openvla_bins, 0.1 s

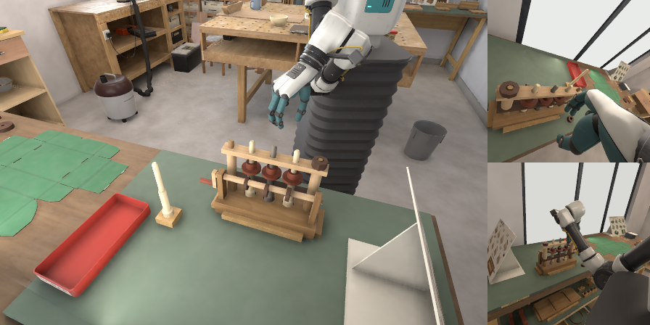R 116 -111 671, -1 77 64, -88 30 -38, 45, tips 15 17 124, 23 76 125, 6 77 125, -10 40 66, -22 39 60. Base. Camera 607, 1 -76 -65

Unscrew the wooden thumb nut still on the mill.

138 136 115 127 137 137 118 128 128 128 128 128 128 128 128 128 128 128 128 128 128 128 128 128 128
